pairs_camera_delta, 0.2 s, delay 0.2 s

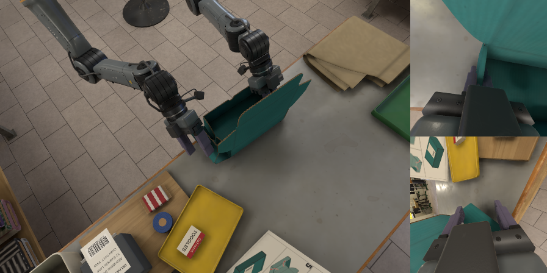R -17 40 700, 46 80 39, -67 2 75, 72. L 227 -103 794, 42 77 49, -81 56 -19, 13. Base. Camera 722, -6 -41 -91

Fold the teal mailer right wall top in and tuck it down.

R: position x=+53 y=-41 z=+6 rotation rx=-1.1 ry=-1.7 rz=-1.2 grip=+3 | L: position x=-1 y=+1 z=+8 rotation rx=-1.3 ry=+0.7 rz=-0.7 grip=-6 | base forward=+0 left=+0 turn_left=+0.0
